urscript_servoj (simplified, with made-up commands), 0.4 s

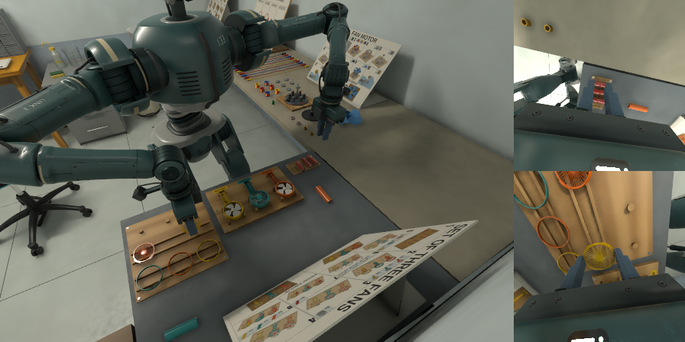R joints 96 64 -116 131 -102 73 -3, 329 -242 50, 0 0 -100, -95 32 0, 54. L joints 111 68 -123 125 -91 74 130, 361 284 91, 0 -1 -100, 97 -25 0, 19. Torso joints 379. Base. Camera 730 -356 592, -54 48 -69, 67 74 -2
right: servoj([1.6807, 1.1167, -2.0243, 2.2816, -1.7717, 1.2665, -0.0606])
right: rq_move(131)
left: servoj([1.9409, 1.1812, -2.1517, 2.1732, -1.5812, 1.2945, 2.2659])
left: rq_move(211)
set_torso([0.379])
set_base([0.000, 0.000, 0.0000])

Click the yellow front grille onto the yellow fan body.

right: servoj([1.6566, 0.7700, -1.9572, 2.1616, -1.7034, 1.2540, 0.1530])
right: rq_move(144)
left: servoj([1.9349, 1.1798, -2.1548, 2.1730, -1.5877, 1.2874, 2.2680])
set_torso([0.382])
set_base([0.000, 0.000, -0.0001])
